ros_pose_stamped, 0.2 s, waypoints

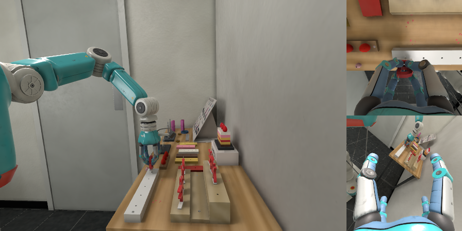R 447 -91 314, -22 88 -43, 98 19 -11, 126, tips 0 -73 123, 72 0 123, 0 72 123, -72 0 123. L 270 546 68, 0 0 -100, 81 -58 0, 9, tips 0 11 122, 11 0 122, 0 -11 122, -11 0 122. Camera 543 -60 340, -27 95 -14, 96 27 -5
right_pose: {position: {x: 0.4470, y: -0.0910, z: 0.3136}, orientation: {x: -0.560, y: -0.633, z: -0.303, w: 0.441}}
right_gripper: {position: 0.1261}
right_thumb: {thumb_x: 0.0000, thumb_y: -0.0725, thumb_z: 0.1232}
right_index: {index_x: 0.0724, index_y: 0.0000, index_z: 0.1233}
right_middle: {middle_x: 0.0000, middle_y: 0.0724, middle_z: 0.1233}
right_ring: {ring_x: -0.0724, ring_y: 0.0000, ring_z: 0.1233}
left_pose: {position: {x: 0.2704, y: 0.5458, z: 0.0681}, orientation: {x: 0.889, y: 0.458, z: 0.002, w: 0.000}}
left_gripper: {position: 0.0086}
left_thumb: {thumb_x: 0.0000, thumb_y: 0.0110, thumb_z: 0.1219}
left_index: {index_x: 0.0112, index_y: 0.0000, index_z: 0.1224}
left_middle: {middle_x: 0.0000, middle_y: -0.0110, middle_z: 0.1222}
left_ring: {ring_x: -0.0109, ring_y: 0.0000, ring_z: 0.1220}

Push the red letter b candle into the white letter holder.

right_pose: {position: {x: 0.4472, y: -0.0911, z: 0.3136}, orientation: {x: -0.560, y: -0.633, z: -0.303, w: 0.441}}
left_pose: {position: {x: 0.2703, y: 0.5456, z: 0.0674}, orientation: {x: 0.889, y: 0.458, z: 0.002, w: 0.001}}
left_gripper: {position: 0.0000}
left_thumb: {thumb_x: 0.0000, thumb_y: -0.0026, thumb_z: 0.1136}
left_index: {index_x: -0.0108, index_y: 0.0010, index_z: 0.1074}
left_middle: {middle_x: 0.0010, middle_y: 0.0100, middle_z: 0.1082}
left_ring: {ring_x: 0.0091, ring_y: 0.0010, ring_z: 0.1090}
